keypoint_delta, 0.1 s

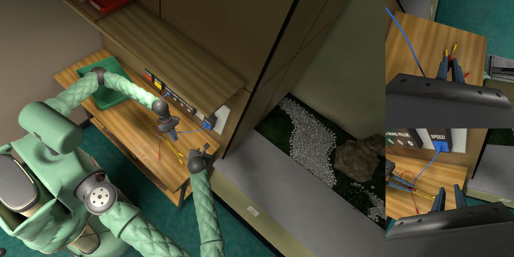R 173 1275 638, 20 68 71, 96 0 -27, 22. L 30 1359 757, 43 78 -46, -69 -5 -72, 11. Base. Camera 1501, 8 85 52, 100 -10 0

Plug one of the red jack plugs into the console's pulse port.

R500500500 L496490501523503527503502516 B500500500
